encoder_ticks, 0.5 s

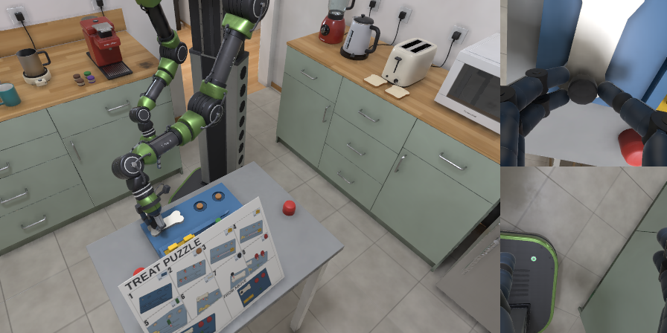R joints 1 -30 95 30 -62 55, 278 -205 720, 32 -22 -92, 21 -93 29, 126, tips 0 -75 146, 12 74 147, -12 74 147. L joints -11 29 64 -39 -89 -96, 652 175 917, 0 -1 -100, 29 96 -1, 25, tips 0 22 145, 12 -21 146, -12 -20 146. Torso joints 727. Base. Camera 1088 693 1826, -65 -27 -71, -43 90 4
2056,1707,3130,2385,1344,2679,126,0,-75,146,12,74,147,-12,74,147,1920,2382,2775,1604,1037,957,25,0,22,145,12,-21,146,-12,-20,146,727,0,0,2048

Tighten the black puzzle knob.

2057,1706,3131,2385,1344,2679,126,0,-75,146,12,74,147,-12,74,147,1936,2525,2527,1698,793,1456,18,0,19,146,12,-18,147,-12,-17,147,727,0,0,2048
